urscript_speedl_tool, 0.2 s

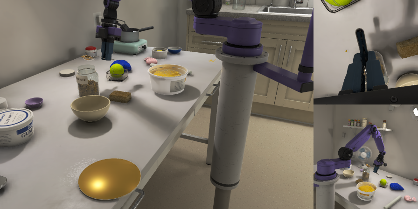R -209 331 1145, -13 97 -22, 87 0 -49, 10. Camera 462, 0 43 90, 100 0 0

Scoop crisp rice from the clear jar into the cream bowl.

speedl(in_tool([-0.012, 0.008, -0.006, 0.00, 0.00, 0.00]), a=5)
rq_move(255)
